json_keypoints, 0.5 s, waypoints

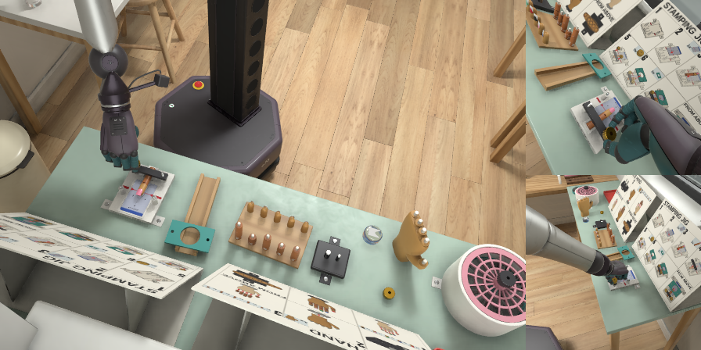R 551 261 53, 0 0 -100, 65 76 1, 10, tips 14 29 124, 17 63 125, 6 45 69, -10 42 62, -21 41 56. Base. Camera 848 812 942, -45 -30 -84, -64 76 7
{"arm": {"points": [551.1, 260.8, 173.4, 541.6, 249.9, 53.3, 561.1, 272.9, 53.4], "thumb": [13.6, 28.7, 124.3], "index": [17.0, 62.9, 124.9], "middle": [6.5, 44.7, 69.2], "ring": [-9.6, 42.1, 61.7], "little": [-21.4, 40.8, 55.6]}, "base": [0.0, 0.0, 0.000]}

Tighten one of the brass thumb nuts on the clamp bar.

{"arm": {"points": [550.7, 261.2, 173.7, 539.0, 247.8, 53.6, 562.7, 275.9, 53.8], "thumb": [11.7, 24.9, 124.4], "index": [19.3, 67.9, 125.2], "middle": [6.4, 44.7, 69.2], "ring": [-9.7, 42.1, 61.0], "little": [-21.2, 40.8, 55.7]}}
